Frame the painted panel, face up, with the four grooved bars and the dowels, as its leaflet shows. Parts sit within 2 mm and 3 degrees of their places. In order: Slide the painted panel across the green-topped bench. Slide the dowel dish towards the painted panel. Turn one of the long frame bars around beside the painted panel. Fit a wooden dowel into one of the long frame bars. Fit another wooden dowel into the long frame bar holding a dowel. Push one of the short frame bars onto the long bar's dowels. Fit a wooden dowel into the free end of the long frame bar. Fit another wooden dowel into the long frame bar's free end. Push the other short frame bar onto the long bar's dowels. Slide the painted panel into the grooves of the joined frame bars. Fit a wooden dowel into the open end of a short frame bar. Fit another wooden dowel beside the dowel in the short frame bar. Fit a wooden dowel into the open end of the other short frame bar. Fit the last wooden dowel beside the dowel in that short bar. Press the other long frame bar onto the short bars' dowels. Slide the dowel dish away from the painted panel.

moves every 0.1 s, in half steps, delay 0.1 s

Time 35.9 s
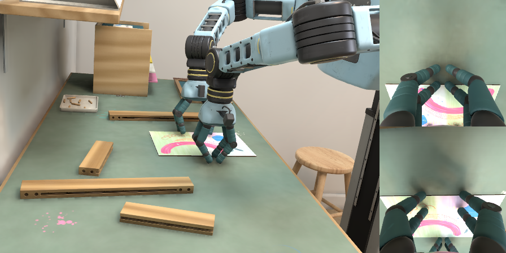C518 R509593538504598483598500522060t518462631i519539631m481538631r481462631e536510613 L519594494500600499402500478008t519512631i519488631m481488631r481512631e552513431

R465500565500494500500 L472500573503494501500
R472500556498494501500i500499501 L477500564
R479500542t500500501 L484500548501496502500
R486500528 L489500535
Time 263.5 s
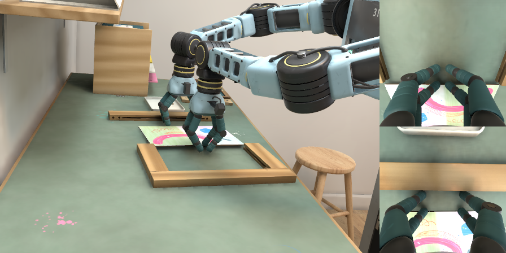C518 R498594556500600500596500529059t518462631i519538631m481538630r481462631e557520602 L514592504500600500404500471008t519512631i519488631m481487631r481513631e552534438

R502500488 L500498496
L500498496r500499500
R502500490m500501501r500499501 L500498496
R503500488 L502498495m500500501
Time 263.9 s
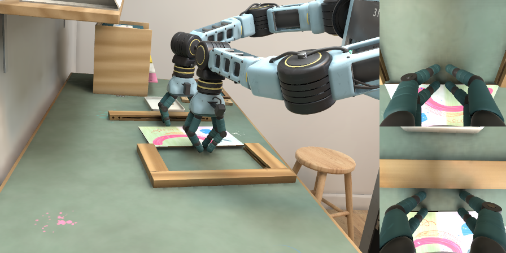C518 R498594555500600501596500529059t518462631i519538631m481538630r481462630e556520601 L514592503500600500404500471008t519512631i519488631m481487631r481513631e552534437

R505500487 L503498492
R510500483500502500500 L505498487m500501500
R516500480500504500500 L506498484503504501500m500501500
R516500482 L507498486r500499499
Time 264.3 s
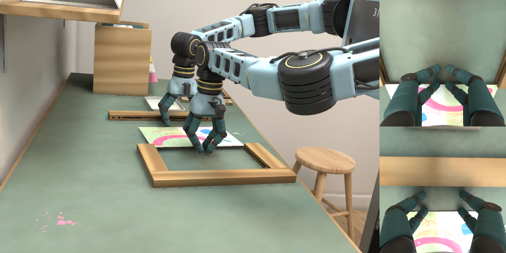C518 R499594554500600500596500529059t518462631i519538631m481538631r481462631e556520601 L514592502500600500404500471008t519512631i519488631m481487632r481512632e552534435

hold
L503498497500502500500
hold
Lm500501499
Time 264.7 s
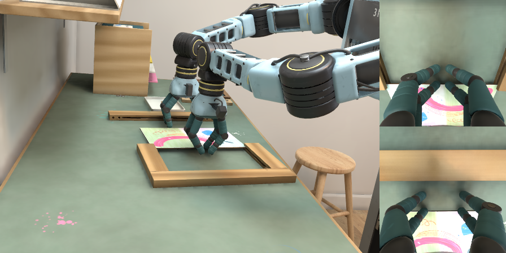C518 R500594552500600501596500527059t518462631i519538631m481538631r481462631e556521601 L515592500500600500404500473008t519512631i519488631m481487632r481512631e552534433

Rm500501500
L503498501
Lr500499500
Lm500501500
hold
R504500494 L502498499
R506498484r500500499e494494496 L505498491
R509496475 L509498481e505510481
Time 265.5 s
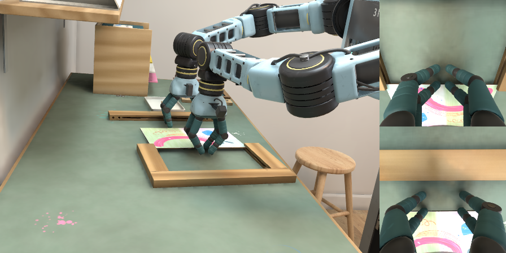C518 R500594552500600500596500527059t518462631i519538631m481538631r481461631e556521601 L515592500500600500404500473008t519512631i519488631m481488631r481512631e552534433

R512492462 L513500468
R515488454m500501500 L513500460
R518488445 L516500452
R520488439r500500501 L518498445
